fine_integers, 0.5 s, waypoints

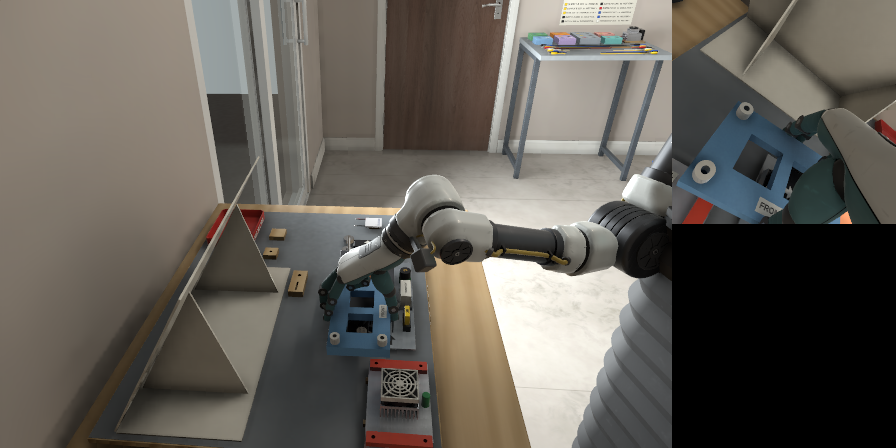R 560 -198 925, 0 0 -100, 96 -28 0, 93, tips 15 -7 124, 24 102 125, 6 100 125, -10 43 56, -22 42 51. Base. Camera 703 396 1466, -15 -84 -52, -98 19 -2
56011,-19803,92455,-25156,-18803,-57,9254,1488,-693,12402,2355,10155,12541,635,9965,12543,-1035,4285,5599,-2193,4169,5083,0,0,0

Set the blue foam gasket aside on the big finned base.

56047,-19569,92372,-25172,-18826,45,7730,1300,1481,12624,2291,9393,12721,663,8747,12620,-1073,4243,5560,-2151,4165,5076,12,0,1
